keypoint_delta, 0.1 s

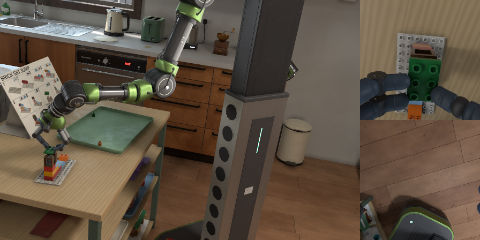R 609 716 2170, 3 100 7, 92 0 -39, 126, tips 0 -75 146, 12 74 147, -12 74 147. L -389 691 1286, -3 100 0, -100 -3 7, 21, tips 0 20 129, 12 -18 131, -12 -18 131. Base. Camera 814, 4 38 93, 99 -12 0

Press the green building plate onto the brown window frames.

R500500500 L501503500513499499483499501t500496498i500503499m500502499 B500500500
